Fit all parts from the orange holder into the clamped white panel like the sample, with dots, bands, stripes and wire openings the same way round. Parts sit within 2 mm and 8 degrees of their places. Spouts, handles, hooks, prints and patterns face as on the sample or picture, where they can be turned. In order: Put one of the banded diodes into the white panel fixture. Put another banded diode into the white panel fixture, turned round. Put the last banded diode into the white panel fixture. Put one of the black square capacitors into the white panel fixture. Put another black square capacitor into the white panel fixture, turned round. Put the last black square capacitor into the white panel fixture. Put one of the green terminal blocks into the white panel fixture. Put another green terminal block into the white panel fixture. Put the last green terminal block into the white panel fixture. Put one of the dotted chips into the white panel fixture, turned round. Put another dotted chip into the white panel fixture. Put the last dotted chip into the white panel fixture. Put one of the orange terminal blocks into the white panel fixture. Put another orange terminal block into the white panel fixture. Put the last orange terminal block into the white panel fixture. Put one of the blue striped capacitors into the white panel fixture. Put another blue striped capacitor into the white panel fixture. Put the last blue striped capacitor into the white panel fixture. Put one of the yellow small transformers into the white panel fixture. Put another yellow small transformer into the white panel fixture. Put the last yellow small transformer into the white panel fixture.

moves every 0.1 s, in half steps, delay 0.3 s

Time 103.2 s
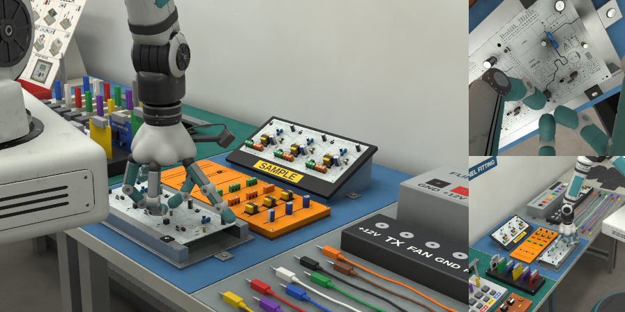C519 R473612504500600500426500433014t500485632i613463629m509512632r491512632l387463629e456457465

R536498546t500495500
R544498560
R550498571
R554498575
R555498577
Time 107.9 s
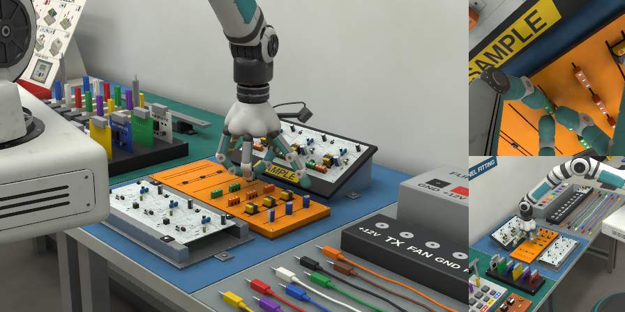C519 R509617555500600500426500433017t500484632i605466635m510514633r490514632l393465634e472489484

R486474487500512500500
R469472474500526500500
R452478461500542500500
R436482449500556500500
R425484442500564500500
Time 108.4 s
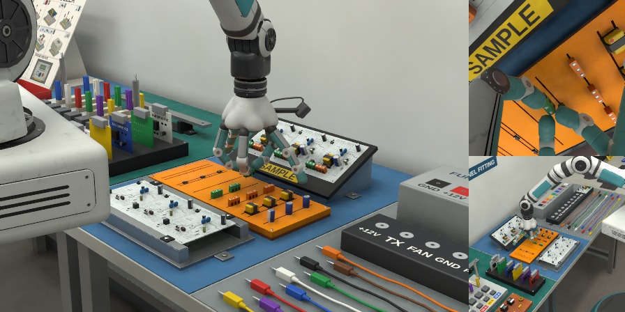C519 R507614553500600500421500438017t500484632i605466635m510514633r490514632l394466635e471487483

R420490437498568501500
R418496437499572503500
R418498437500572500500
R419498438500572500500
R420498437498572501500
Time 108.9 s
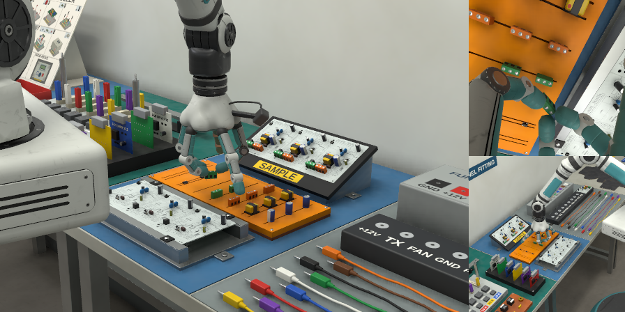C519 R488610539500600500400500491017t500484632i605466635m510514633r490514632l394466635e462472477

R424498440499568503500
R433498448501560502500
R445500456500550500500
R461506467498534501500
R475512480498522501500
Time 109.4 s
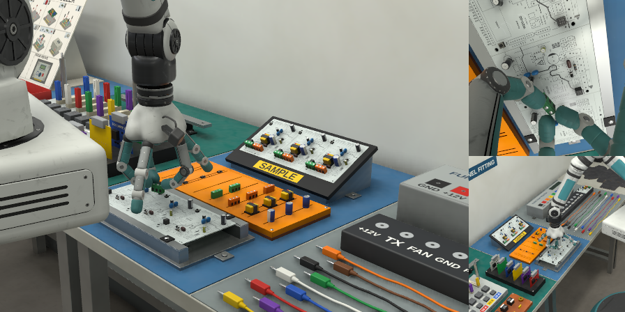C519 R466610522500600500416500554017t500484632i605466635m510514633r490514632l394466635e452461471

R487516489
R495516496501504502500
R501508497
R501500497500500500500
hold
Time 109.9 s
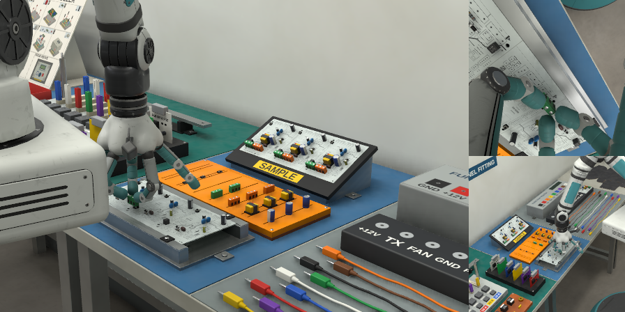C519 R458614516500600500432500573017t500484632i605466635m510514633r490514632l394466635e448460472

hold
hold
R499498498500502500500
R499498498500506500500
hold
R500500496
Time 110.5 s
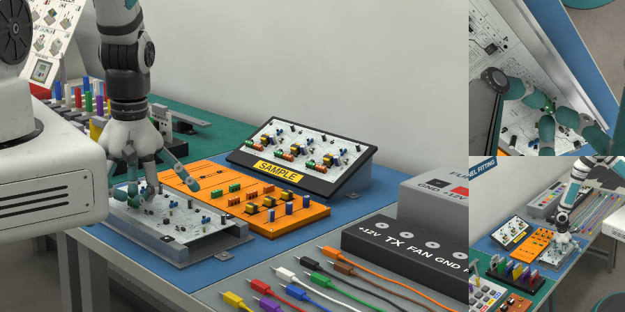C519 R458614516500600500432500573017t500484632i605466635m510514633r490514632l394466635e448460472

hold
hold
R501498497
hold
hold
